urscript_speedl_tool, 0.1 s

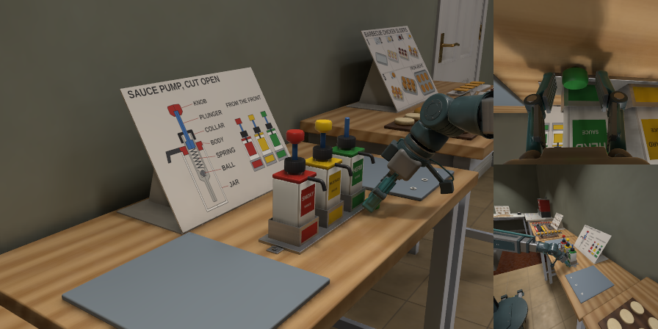R 264 402 1050, -50 84 23, -42 0 -91, 50. Base. Camera 425, 0 29 96, 100 1 0

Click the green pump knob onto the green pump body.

speedl(in_tool([0.000, 0.000, 0.000, 0.00, 0.00, 0.00]), a=5)
rq_move(229)
set_base([0.000, 0.000, 0.00])
